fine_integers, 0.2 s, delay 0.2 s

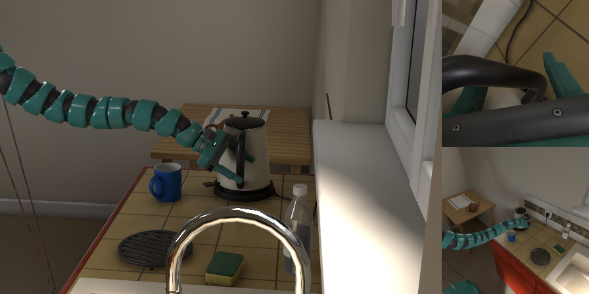R 921 -276 117, 85 -3 -53, -35 -78 -52, 67. Camera 1048 -1924 736, -11 94 -32, 99 12 0
92123,-27636,11661,-23622,8471,-13329,6663

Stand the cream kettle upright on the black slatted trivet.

92215,-27739,11456,-23643,8476,-13278,6663
